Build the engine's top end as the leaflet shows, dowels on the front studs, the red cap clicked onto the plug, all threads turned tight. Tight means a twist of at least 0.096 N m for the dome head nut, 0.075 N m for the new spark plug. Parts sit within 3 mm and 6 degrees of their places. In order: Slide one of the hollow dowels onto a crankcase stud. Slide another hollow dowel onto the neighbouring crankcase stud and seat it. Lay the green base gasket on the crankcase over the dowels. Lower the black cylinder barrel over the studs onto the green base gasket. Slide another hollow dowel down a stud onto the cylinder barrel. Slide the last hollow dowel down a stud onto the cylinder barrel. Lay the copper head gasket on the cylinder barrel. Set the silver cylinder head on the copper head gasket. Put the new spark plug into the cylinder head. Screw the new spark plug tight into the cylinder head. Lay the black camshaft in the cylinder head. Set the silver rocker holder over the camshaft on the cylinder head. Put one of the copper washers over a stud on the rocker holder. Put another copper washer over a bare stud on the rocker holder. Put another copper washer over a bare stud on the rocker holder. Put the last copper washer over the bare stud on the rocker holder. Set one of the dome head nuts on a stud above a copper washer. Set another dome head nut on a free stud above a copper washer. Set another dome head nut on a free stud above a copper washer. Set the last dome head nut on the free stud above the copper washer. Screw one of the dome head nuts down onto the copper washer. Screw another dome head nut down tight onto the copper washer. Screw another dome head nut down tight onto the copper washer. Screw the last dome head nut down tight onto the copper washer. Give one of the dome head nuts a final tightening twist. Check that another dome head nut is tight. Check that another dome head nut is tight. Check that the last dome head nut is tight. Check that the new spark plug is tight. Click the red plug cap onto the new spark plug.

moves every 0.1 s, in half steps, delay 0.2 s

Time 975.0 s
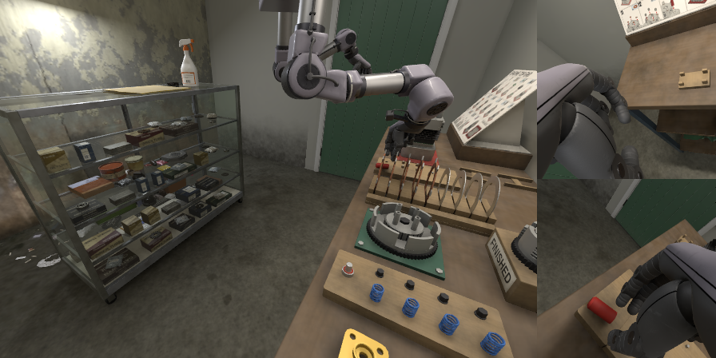C527 R602568424501600503520496598025t514527624i522567625m505567625r489540566l473538559e520510397 L614524554500600500401500489013t515473609i523434610m505457574r489460566l473463559e517509542

hold
R500506502t501499500i500501500m500501500 L500502500
R499512504t501497500i500503500m500503500
R500518508500498500500
R500522512
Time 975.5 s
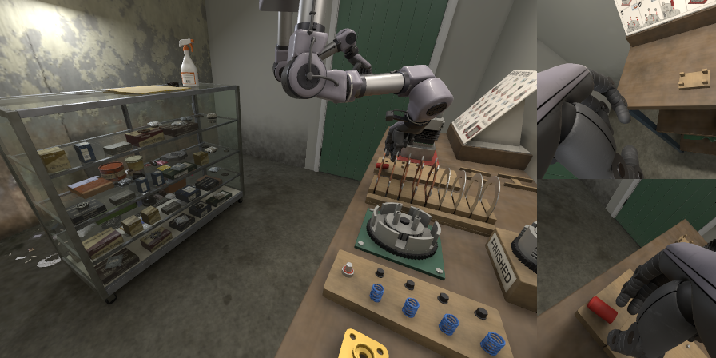C527 R602569424501600503520496598026t515526624i522568625m505568625r489540566l473538559e520509398 L614524554500600500401500489013t515473609i523434610m505457574r489460566l473463559e516508542

R500518510i500501500
R499512506
R500508502
hold
hold
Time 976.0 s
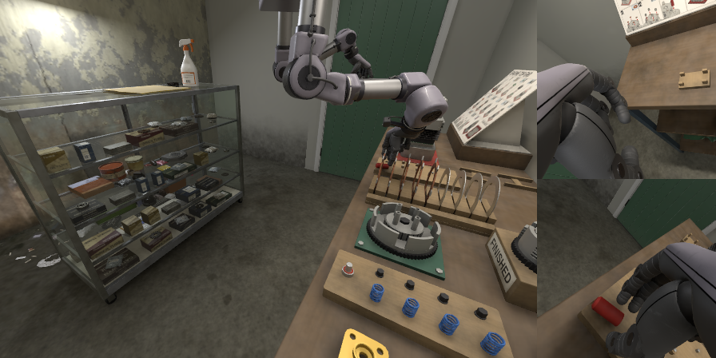C527 R602573426501600503520496598031t515524624i523570626m505570625r489540566l473538559e521510401 L614524554500600500401500489013t515473609i523434610m505457574r489460566l473463559e516508542

hold
R496504507
R493510515
R489516522500504500500
R489520524
R492522519500502500500
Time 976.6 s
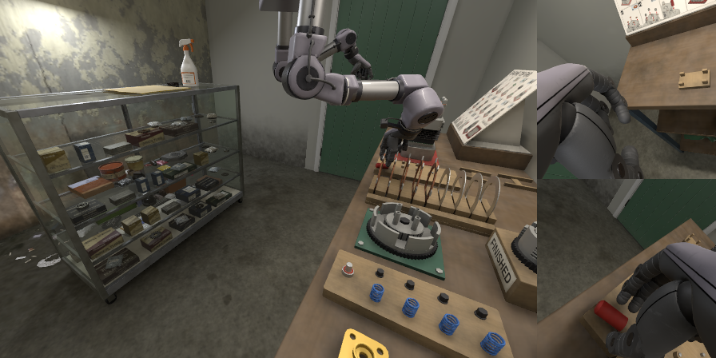C527 R600575429501600504521496598031t515524624i523570626m505570625r489540566l473538559e520510404 L614524554500600500401500489013t515473609i523434610m505457574r489460566l473463559e516508542

R496518507500502500500
R500514502
R500512500
R500508500
hold
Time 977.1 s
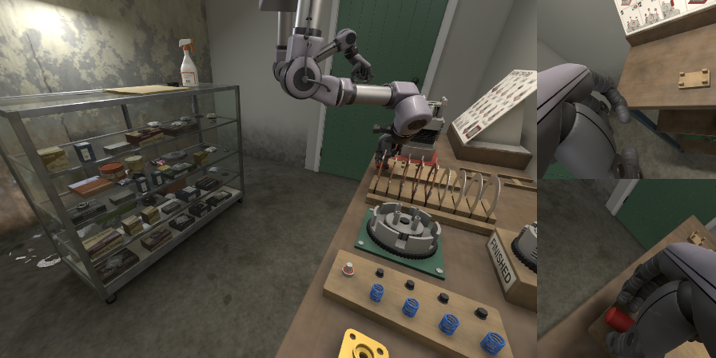C527 R599579431501600504522496597031t515524624i523570626m505570625r489540566l473538559e519510407 L614524554500600500401500489013t515473609i523434610m505457574r489460566l473463559e516508542

Rt499499500
R500502500
Rt499501500i500498500m500498500
Rt499504500i499494500m500495500
Rm500495500
Rt499505500i499494500m500495500
Rt499505500i499494500m500495500
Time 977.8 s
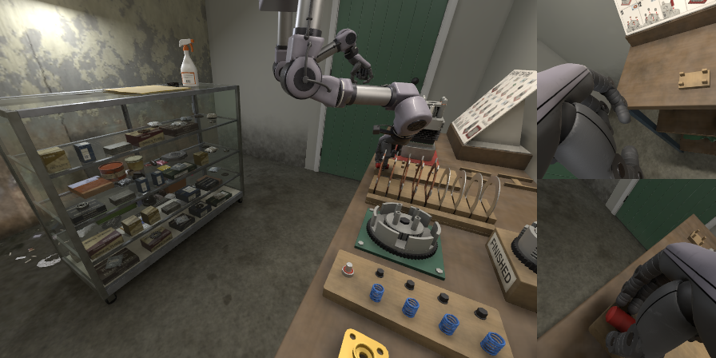C527 R599580431501600503522497597026t516525625i522566626m505566626r489540566l473538559e520510408 L614524554500600500401500489013t515473609i523434610m505457574r489460566l473463559e516508542

Rt499506500i499494500m500495500
Rt500507500i499494500m500494500
Rt500507500i499494500m500494500
Rt500503499i500498499m500494499
Rt500509497i500496498m500498498
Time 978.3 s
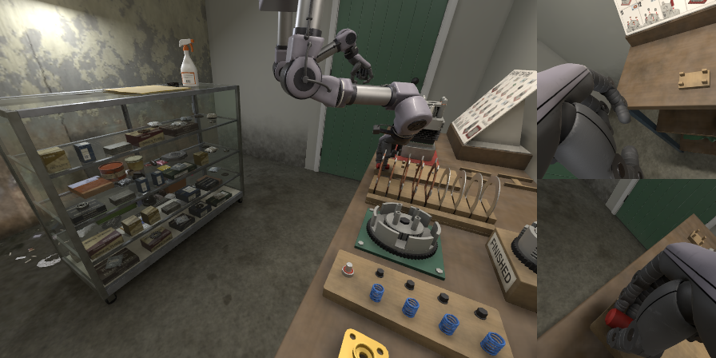C527 R599580431501600503522497597016t515527626i521558626m505559626r489540566l473538559e520510408 L614524554500600500401500489013t515473609i523434610m505457574r489460566l473463559e516508542

Rt501515495i500494497m500497497r500500497l500500498
Rt501520494i499492497m500495497
Rt501518495r500500497l500500497
R500498502r500500497
R500492502l500500498
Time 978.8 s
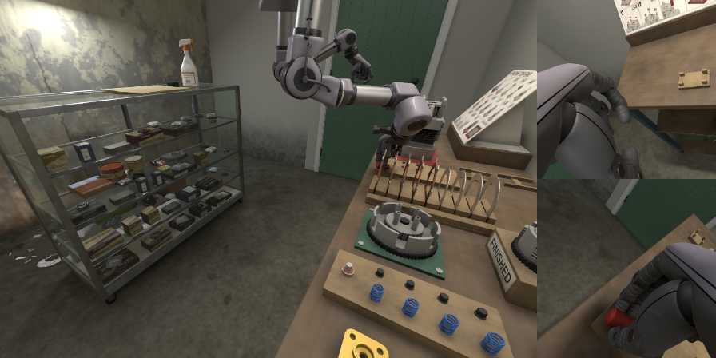C527 R599580431501600503522497597014t515529624i521558625m505558625r489540563l473538558e520510408 L614524554500600500401500489013t515473609i523434610m505457574r489460566l473463559e516508542

R500486500m500493497r500500497l500500498
R500482498
R500482498r500501497l500501498
R500484500
R500490500r500501498l500501498
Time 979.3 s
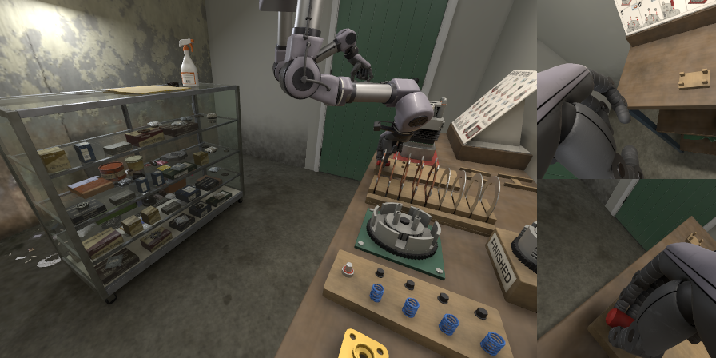C527 R599577431501600503522496597014t515529624i521558625m505559625r489540559l473538554e519510407 L614524554500600500401500489013t515473609i523434610m505457574r489460566l473463559e516508542

hold
Rt502516495r500501499l500501498
hold
hold
Rr500501499
hold
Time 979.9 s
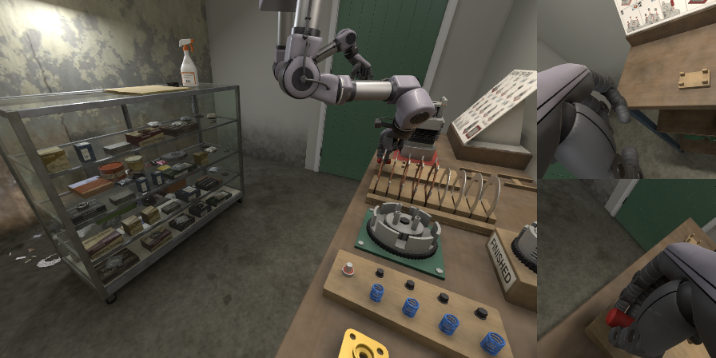C527 R599575431501600504522496597014t515530624i521558625m505559625r488542557l472540551e518510407 L614524554500600500401500489013t515473609i523434610m505457574r489460566l473463559e516508542

R502500502
hold
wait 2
R502494500502502500500
R505486503506506501500
R513474505509512504500
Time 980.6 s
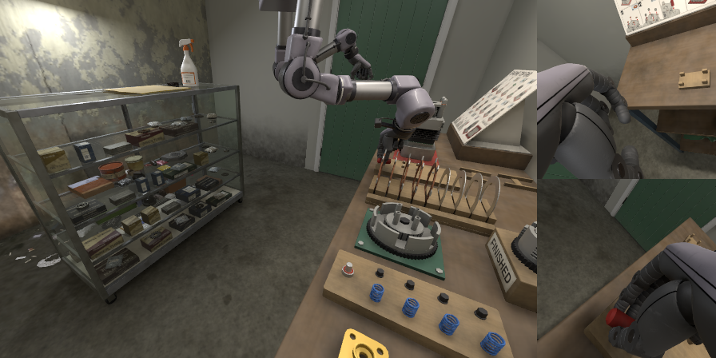C527 R599575432501600504522496597014t515530624i521558625m505559625r488543556l472540551e519510408 L614524554500600500401500489013t515473609i523434610m505457574r489460566l473463559e516508542

R519460506513518505500t503516496i499491497
R527444510519526506500
R532434513523532509500
R538420516528538512500
R543408517532542513500
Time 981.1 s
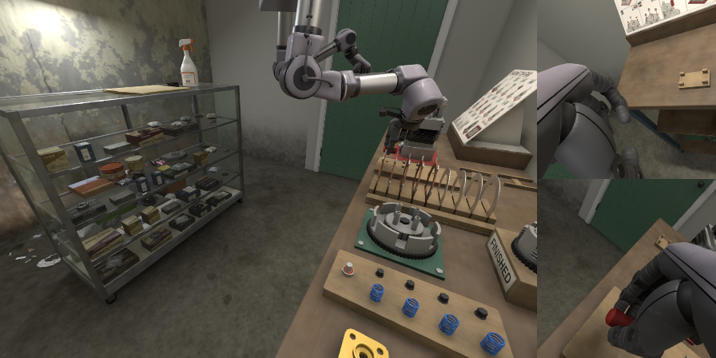C527 R605562434498598519542484589014t516529625i521558626m505558625r488543556l472540551e519510402 L614524554500600500401500489013t515473609i523434610m505457574r489460566l473463559e516508542

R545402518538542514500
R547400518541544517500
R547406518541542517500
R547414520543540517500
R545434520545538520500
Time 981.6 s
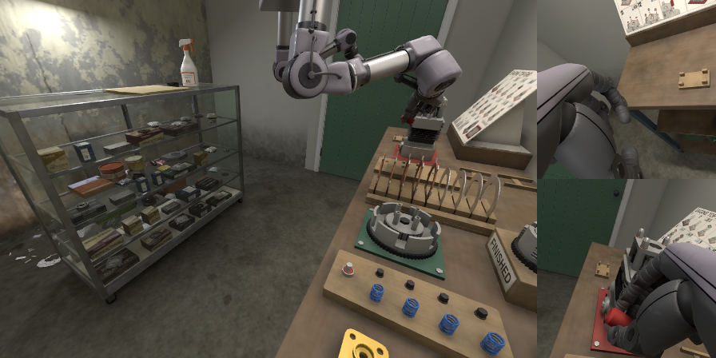C527 R616538440498588548573468561014t516530625i521558626m505558625r488543556l472540551e520509396 L614524554500600500401500489013t515473609i523434610m505457574r489460566l473463559e516508542

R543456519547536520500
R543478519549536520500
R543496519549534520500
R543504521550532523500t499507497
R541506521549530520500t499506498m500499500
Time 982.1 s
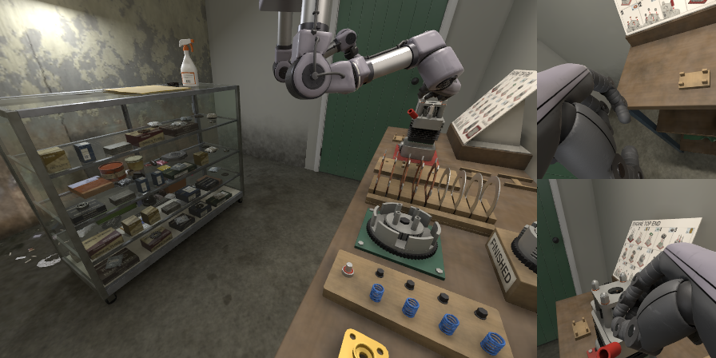C527 R629524446506559580593467517000t517541622i521552623m505553623r488543556l472540551e523509397 L614524554500600500401500489013t515473609i523434610m505457574r489460566l473463559e516508542

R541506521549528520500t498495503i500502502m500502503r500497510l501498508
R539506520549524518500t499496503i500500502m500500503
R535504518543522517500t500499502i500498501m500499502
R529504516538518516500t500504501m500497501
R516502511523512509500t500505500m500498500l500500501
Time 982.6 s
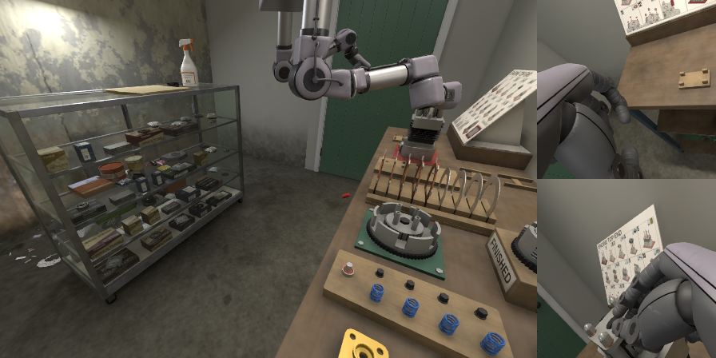C527 R641523453521520596597487481000t515538624i521553626m505553625r489540565l473538558e525511405 L614524554500600500401500489013t515473609i523434610m505457574r489460566l473463559e516508542

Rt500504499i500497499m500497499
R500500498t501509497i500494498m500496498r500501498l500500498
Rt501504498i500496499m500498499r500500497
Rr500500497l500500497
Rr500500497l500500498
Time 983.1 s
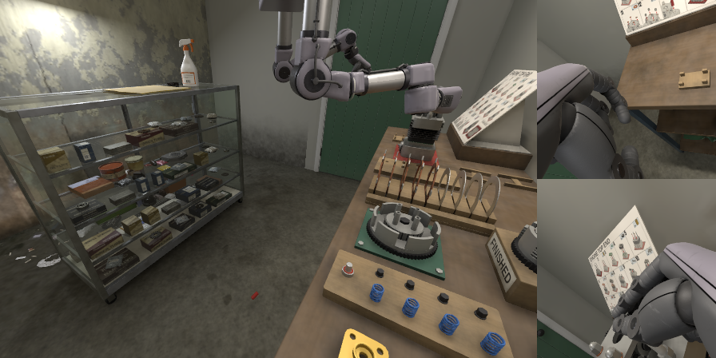C527 R644523454527508596596496473000t515541624i521551625m505550625r489540565l473538558e526511410 L614524554500600500401500489013t515473609i523434610m505457574r489460566l473463559e516508542

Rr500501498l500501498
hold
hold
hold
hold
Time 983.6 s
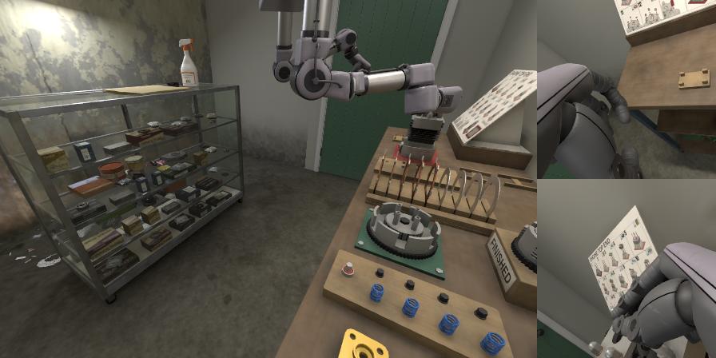C527 R644523454527508596596495473000t515541624i521551626m505550625r489541561l473539555e526511410 L614524554500600500401500489013t515473609i523434610m505457574r489460566l473463559e516508542

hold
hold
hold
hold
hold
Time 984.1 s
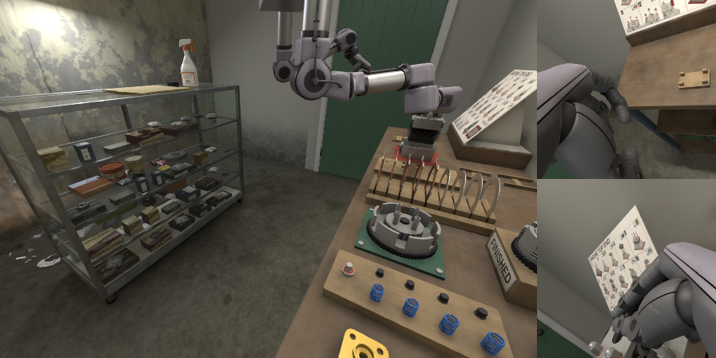C527 R644523454527508596596495473000t515541624i521551626m505550625r489541561l473539555e526511410 L614524554500600500401500489013t515473609i523434610m505457574r489460566l473463559e516508542

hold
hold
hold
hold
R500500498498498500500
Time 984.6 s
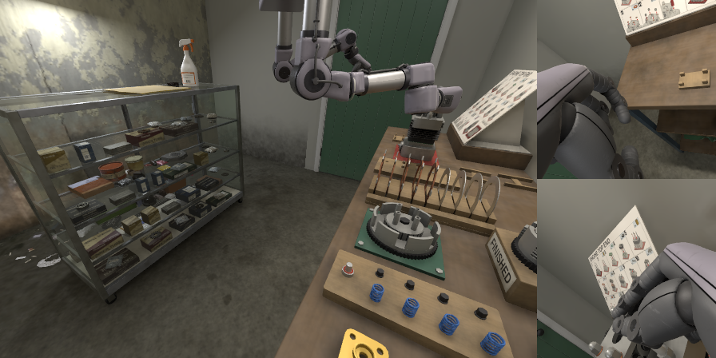C527 R644523454527508596596495473000t515541624i521551626m505550625r489541561l473539555e526511410 L614524554500600500401500489013t515473609i523434610m505457574r489460566l473463559e516508542

R503500496495496497500t500501500i500501500m500502500
R504502493487494493500t500492501i501511501m500512501r500499502l500499502
R504502489481490492500t500483501i502518501m500520501r500499505l500499504
R507502485475486491500t500482500i502519499m500519500
R510502482470484488500i501512499
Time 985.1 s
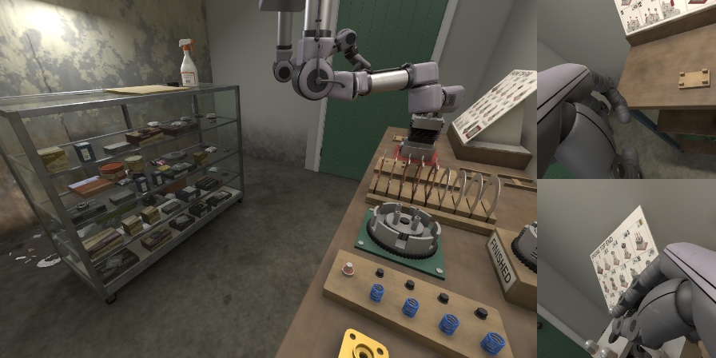C527 R644524453523516596597489479011t515534625i522560626m505560626r489540563l473538557e529511407 L614524554500600500401500489013t515473609i523434610m505457574r489460566l473463559e516508542

R510504480462480484500l500500501
R511506476457476481500m500502500
R514504474453474480500
R514504474451472480500
R512506474451470482500
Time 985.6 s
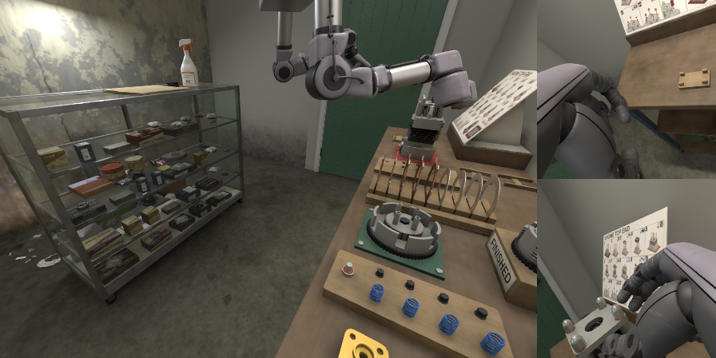C527 R646526447511543590596473501035t515522624i523572625m505572625r489540566l473538559e535510400 L614524554500600500401500489013t515473609i523434610m505457574r489460566l473463559e516508542

R512506474449470481500
R514506474451470482500
R513508476451470482500
R513508476450470484500
R511508476451468488500
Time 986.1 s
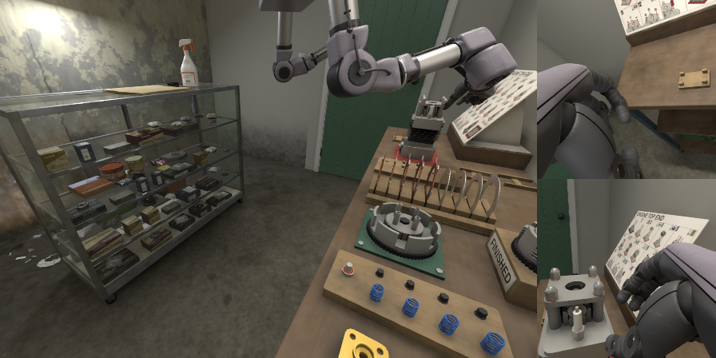C527 R650529439500579562584466542036t515521624i523572625m505572625r489540566l473538560e548508396 L614524554500600500401500489013t515473609i523434610m505457574r489460566l473463559e516508542

R511508476453468490500
R511510476453470490500
R508510479459474491500
R508508483466476495500
R507506485472480496500
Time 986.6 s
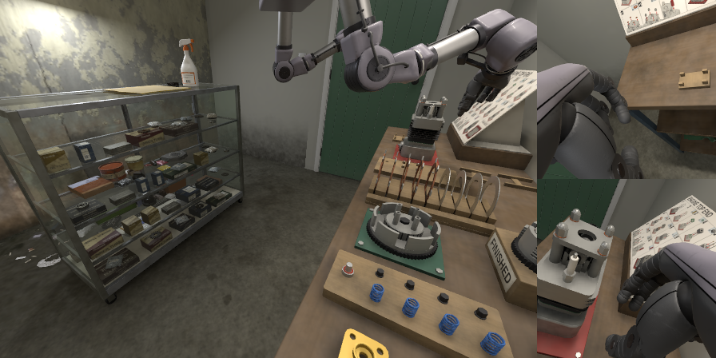C527 R652532431498598522564484575036t515521624i523572625m505572625r489540566l473538560e560505401 L614524554500600500401500489013t515473609i523434610m505457574r489460566l473463559e516508542

R506504489478486497500
R503504495486492499500
R503504496492494498500
hold
R500500498
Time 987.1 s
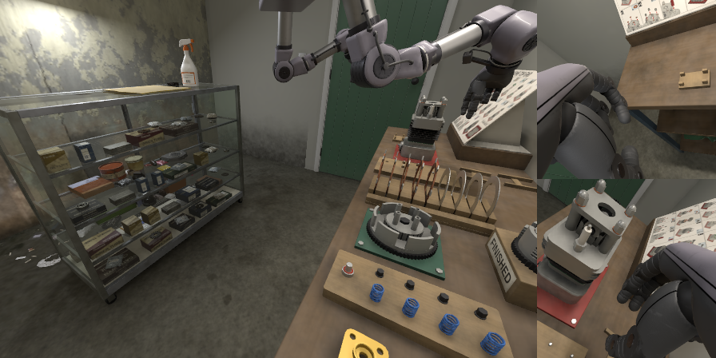C527 R654534427500600501552499586036t515521624i523572625m505572625r489540566l473538560e566503408 L614524554500600500401500489013t515473609i523434610m505457574r489460566l473463559e516508542

R500500500498500500500
hold
R500500500500500500500
hold
hold
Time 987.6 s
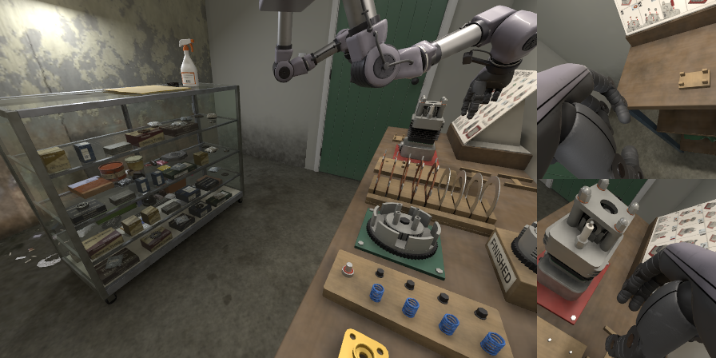C527 R654534427500600500551500586036t515521624i523572625m505572625r489540566l473538560e566503408 L614524554500600500401500489013t515473609i523434610m505457574r489460566l473463559e516508542

B495504495
B487511486
B478519475
R495502503 B469527465
B463533458
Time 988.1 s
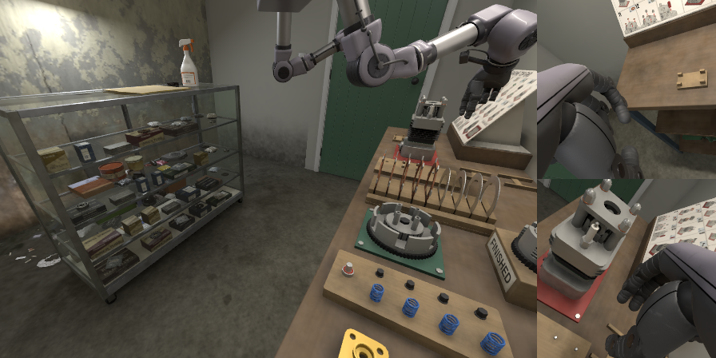C527 R647534425500600500555500584036t515521624i523572625m505572625r489540566l473538560e558503410 L612524554500600500400500493013t515473609i523434610m505457574r489460566l473463559e514508545

B458538452
B454542447
B453542446
B451544444
B454542447
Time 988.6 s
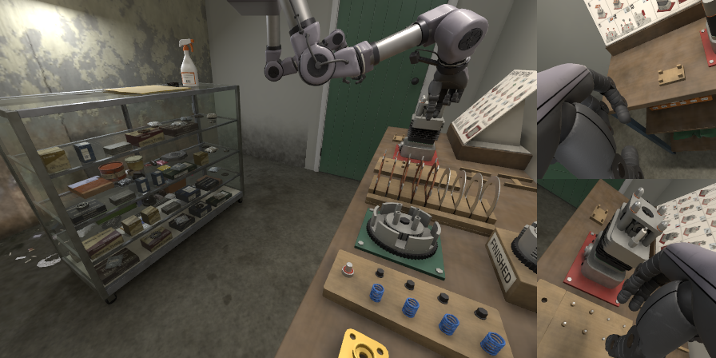C527 R613534420500600500569500572036t515521624i523572625m505572625r489540566l473538560e523503422 L602524554500600500401500512013t515473609i523434610m505457574r489460566l473463559e505508563

B457539451
B462534456
B468528463
B475522471
B484514482
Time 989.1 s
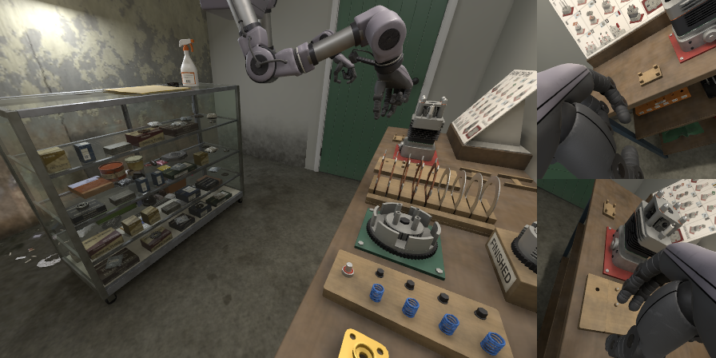C527 R580534423500600500581500559036t515521624i523572625m505572625r489540566l473538560e492503440 L593524556500600500404500529013t515473609i523434610m505457574r489460566l473463559e499508582

B493506492
hold
hold
hold
hold
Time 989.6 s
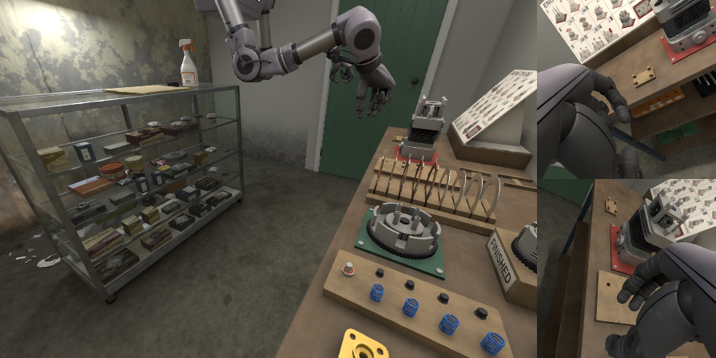C527 R574534424500600500583500556036t515521624i523572625m505572625r489540566l473538560e486503444 L591524556500600500405500532013t515473609i523434610m505457574r489460566l473463559e498508586

R496498499500504500500
R490496494500508500500
R481496490500514500500
R474494488500520500500
R465488482500528500500
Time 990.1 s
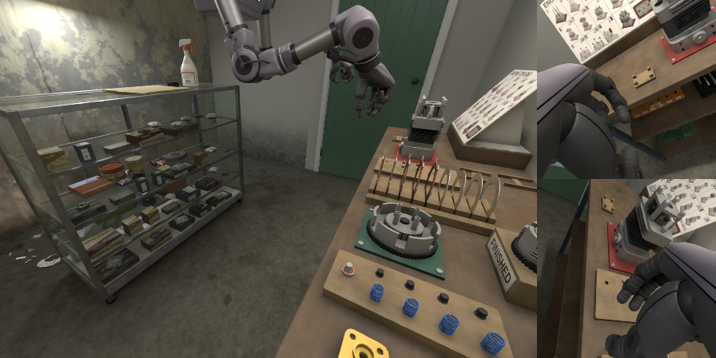C527 R573534423500600500585500552036t515521624i523572625m505572625r489540566l473538560e485504444 L592524556500600500405500532013t515473609i523434610m505457574r489460566l473463559e498508586

R456486478500536500500
R446484472500544500500
R439482467500552500500
R434480466500554500500
R437480468500552500500
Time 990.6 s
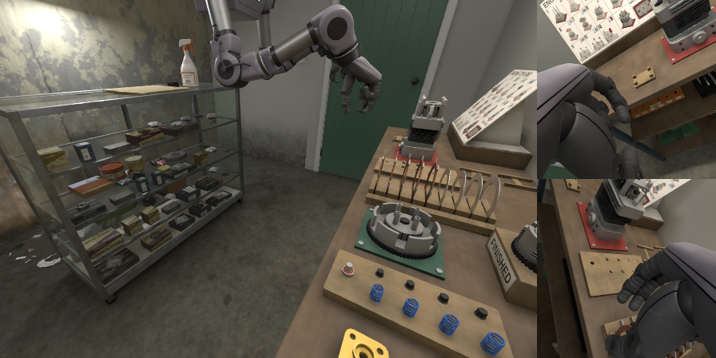C527 R561530417500600500598500522036t515521624i523572625m505572625r489540566l473538560e472507443 L591524557500600500405500532013t515473609i523434610m505457574r489460566l473463559e498508586

R444484470500546500500
R453486474500540500500
R460488481500532502500
R470492487500524502500
R481494490500516500500
